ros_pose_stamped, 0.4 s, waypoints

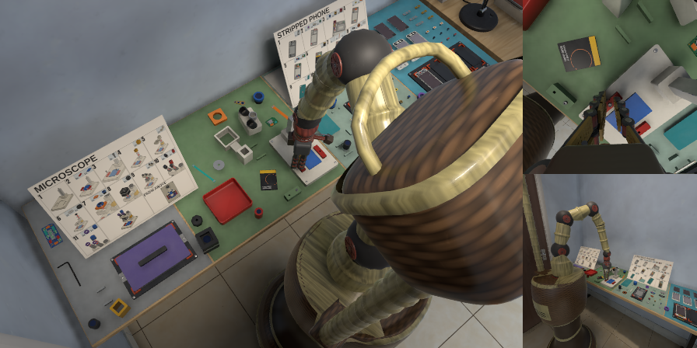R 395 -213 849, 0 0 -100, 62 -78 0, 15. Base. Camera 42 404 2092, 29 -35 -89, -73 -68 3
pose: {position: {x: 0.3950, y: -0.2131, z: 0.8485}, orientation: {x: 0.945, y: 0.328, z: -0.002, w: 0.000}}
gripper: {position: 0.0149}
base: {forward: 0.0000, left: 0.0000, turn_left: 0.000}

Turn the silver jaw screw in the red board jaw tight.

pose: {position: {x: 0.3945, y: -0.2129, z: 0.8481}, orientation: {x: 0.946, y: 0.326, z: -0.003, w: 0.000}}
gripper: {position: 0.0000}
base: {forward: 0.0003, left: 0.0011, turn_left: 0.000}
